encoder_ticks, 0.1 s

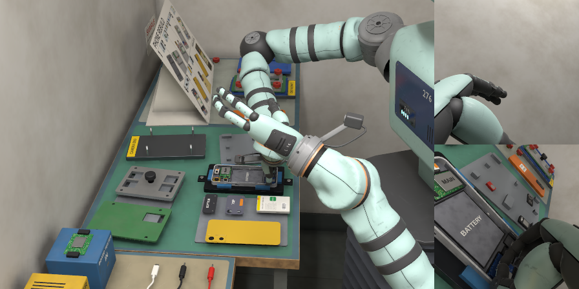R joints 73 52 -91 119 127 -133 -114, 333 -233 16, 0 0 -100, -34 -94 0, 0, tips 15 31 90, 16 42 91, 6 37 62. L joints 36 43 -3 126 59 -28 97, 482 128 452, 16 -97 17, -89 -22 -39, 81, tips 13 10 103, 18 -89 104, 3 -89 105. Torso joints 254. Base. Camera 684 901 872, -16 -83 -53, -98 22 -4
2881,2641,1010,3406,3493,531,749,0,15,31,90,16,42,91,6,37,62,2461,2535,2009,3485,2718,1724,3155,81,13,10,103,18,-89,104,3,-89,105,254,0,0,2048

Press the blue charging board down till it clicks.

2858,2632,1015,3387,3468,534,735,0,15,34,90,16,42,91,5,37,62,2464,2534,2006,3481,2718,1725,3154,81,13,10,103,18,-89,104,3,-89,105,253,0,0,2048
